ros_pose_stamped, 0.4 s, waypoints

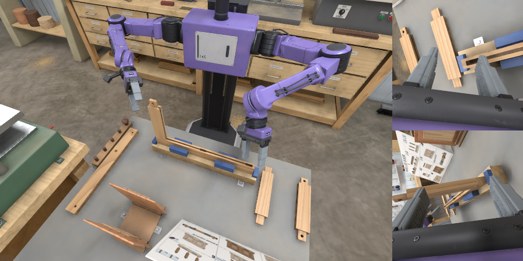R 520 -226 204, 70 55 -45, -20 -46 -87, 94. L 606 268 152, 49 18 -85, -48 -76 -44, 59. Base. Camera 1009 187 752, -60 -20 -78, -30 95 -1
right_pose: {position: {x: 0.5196, y: -0.2263, z: 0.2037}, orientation: {x: -0.805, y: 0.280, z: -0.285, w: 0.438}}
right_gripper: {position: 0.0938}
left_pose: {position: {x: 0.6063, y: 0.2679, z: 0.1516}, orientation: {x: -0.913, y: 0.304, z: -0.211, w: 0.169}}
left_gripper: {position: 0.0591}
base: {forward: 0.0000, left: 0.0000, turn_left: 0.000}

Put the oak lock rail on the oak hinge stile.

right_pose: {position: {x: 0.5197, y: -0.2264, z: 0.2036}, orientation: {x: -0.805, y: 0.281, z: -0.285, w: 0.438}}
right_gripper: {position: 0.0940}
left_pose: {position: {x: 0.6278, y: 0.3446, z: 0.1099}, orientation: {x: -0.975, y: 0.046, z: -0.219, w: 0.006}}
left_gripper: {position: 0.0565}
